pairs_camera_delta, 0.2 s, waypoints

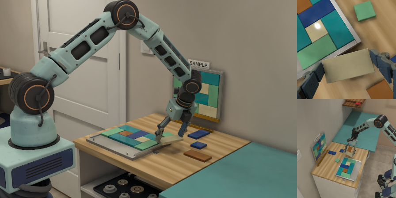R 84 145 1572, -25 73 63, 86 -13 49, 98. Base. Camera 640, 2 -96 -28

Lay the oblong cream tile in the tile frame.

position x=-20 y=+0 z=+0 rotation rx=-0.6 ry=+8.6 rz=+2.7 grip=-10 | base forward=+0 left=+0 turn_left=+0.0
